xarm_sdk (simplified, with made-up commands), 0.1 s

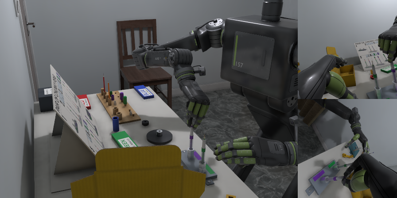R 373 18 138, 33 10 -94, -8 99 8, 0, tips 14 36 124, 16 56 126, 7 44 67, -10 41 60, -20 40 55. L 396 200 122, 42 -67 -61, -74 14 -66, 96, tips 15 12 123, 21 -106 124, 4 -106 125, -13 -107 122, -28 -104 102. Base. Camera 967 656 600, -51 -76 -40, -83 56 -1
right.set_servo_cartesian([373.3, 18.4, 138.5, 175.4, 19.5, -177.1])
right.set_gripper_position(0)
right.move_thumb(14.3, 36.3, 124.4)
right.move_index(16.0, 56.3, 126.4)
right.move_middle(6.7, 43.8, 67.4)
right.move_ring(-9.5, 41.4, 59.6)
right.move_little(-20.5, 40.2, 54.9)
left.set_servo_cartesian([396.4, 200.5, 122.0, -133.0, -26.2, -125.7])
left.set_gripper_position(850)
left.move_thumb(15.0, 12.0, 123.1)
left.move_index(21.1, -105.7, 124.2)
left.move_middle(4.0, -106.2, 125.3)
left.move_ring(-12.6, -106.9, 121.5)
left.move_little(-28.1, -104.4, 102.2)
base.move(0.0, 0.0, 0.0)

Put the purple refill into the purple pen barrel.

right.set_servo_cartesian([373.7, 18.3, 138.0, 175.4, 19.5, -177.1])
right.set_gripper_position(79)
right.move_thumb(15.2, 30.1, 124.0)
right.move_index(14.9, 63.8, 125.7)
right.move_middle(6.7, 43.8, 71.4)
right.move_ring(-9.5, 41.4, 62.1)
right.move_little(-20.5, 39.7, 56.9)
